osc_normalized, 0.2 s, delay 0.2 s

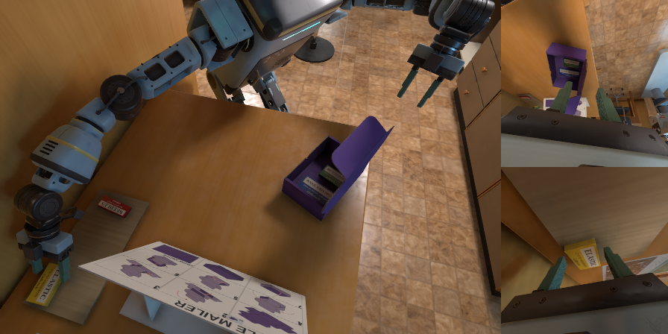R 282 -955 791, 31 -44 -85, 82 57 0, 70. L 576 11 1031, 7 -46 -88, 99 12 1, 45. Base. Camera 752 -691 1544, -44 37 -82, 64 77 1

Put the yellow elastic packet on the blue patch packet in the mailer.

[0.000, 0.000, 0.000, 0.000, 0.000, 0.000, -0.28, 0.000, 0.000, 0.000, 0.000, 0.000, 0.000, 0.18, 0.000, 0.000, 0.000]
